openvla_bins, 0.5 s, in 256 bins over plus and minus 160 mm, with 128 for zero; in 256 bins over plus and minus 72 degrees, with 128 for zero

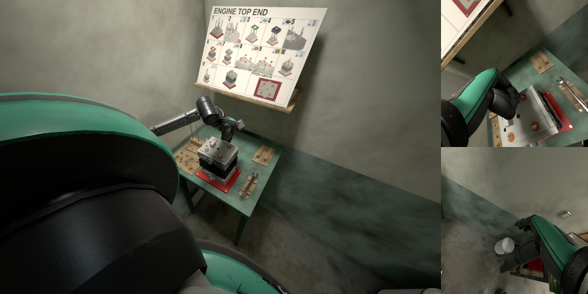R 578 179 27, 1 70 71, 68 -52 51, 96, tips 15 -12 123, 21 106 124, 4 106 125, -13 107 122, -28 104 102. L 35 -28 621, 1 70 71, -56 60 -58, 0, tips 24 -45 83, 17 -49 125, 6 -43 75, -10 -40 69, -22 -39 61. Base. Head 43 45. Camera 642, -1 -70 -71

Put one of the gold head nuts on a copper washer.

128 128 128 128 128 128 255 128 128 128 128 128 128 128 128 128 128 128 128 128 128 128 86 110 135 133 120 119 0 127 129 127 128 128 128 128 128 128 128 128 128 128 128 127 128 128 128 128 128
